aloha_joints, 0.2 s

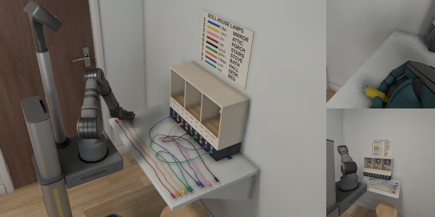R joints -64 48 -16 116 9 -29 60, 390 366 -1, 0 55 -83, 100 0 0, 1, tips 15 29 89, 16 47 91, 6 36 59. Torso joints 558. Base. Camera -234 -1272 1189, 40 74 -54, 88 -47 0
[-1.120, 0.835, -0.285, 2.033, 0.159, -0.509, 1.049, 0.01, 0.015, 0.029, 0.089, 0.016, 0.047, 0.091, 0.006, 0.036, 0.059, 0.558, 0.000, 0.000, 0.000]

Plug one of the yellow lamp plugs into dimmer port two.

[-1.206, 0.724, -0.363, 2.075, 0.291, -0.410, 0.997, 0.00, 0.016, 0.036, 0.087, 0.017, 0.040, 0.088, 0.006, 0.036, 0.056, 0.558, 0.000, 0.000, 0.000]
